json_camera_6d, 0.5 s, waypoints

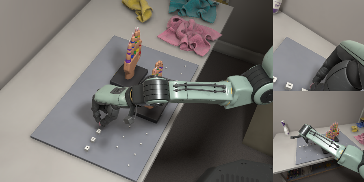R -113 91 1461, -26 65 71, -80 -56 22, 0, tips 19 48 148, 22 65 150, 8 52 78, -14 49 71. Base. Camera 1154, 10 -72 -69
{"arm": {"position": [-0.113, 0.091, 1.461], "rotation": [-0.547, 0.510, -0.664, -0.795, -0.564, 0.222], "gripper": 0.000, "thumb": [0.019, 0.048, 0.148], "index": [0.022, 0.065, 0.150], "middle": [0.008, 0.052, 0.078], "ring": [-0.014, 0.049, 0.071]}, "base": [0.000, 0.000, 0.000]}

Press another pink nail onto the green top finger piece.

{"arm": {"position": [-0.054, 0.003, 1.432], "rotation": [-0.548, 0.510, -0.663, -0.795, -0.564, 0.223], "gripper": 0.000, "thumb": [0.021, 0.056, 0.145], "index": [0.024, 0.055, 0.146], "middle": [0.008, 0.053, 0.076], "ring": [-0.014, 0.052, 0.067]}, "base": [0.000, 0.000, 0.000]}
